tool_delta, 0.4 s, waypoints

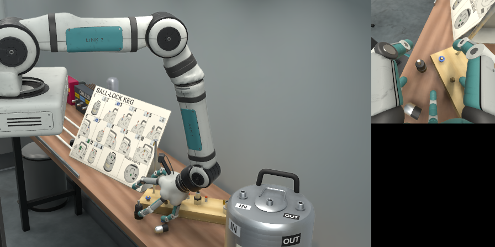R -84 791 1385, -60 63 50, 77 63 13, 125, tips 0 -72 146, 68 -22 147, 42 58 147, -40 56 147, -68 -22 147. Base. Camera 859, 1 36 93, 100 -2 0

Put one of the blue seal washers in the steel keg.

R477522468500489489508t500500501i500500500m500500500r492511498l500500500
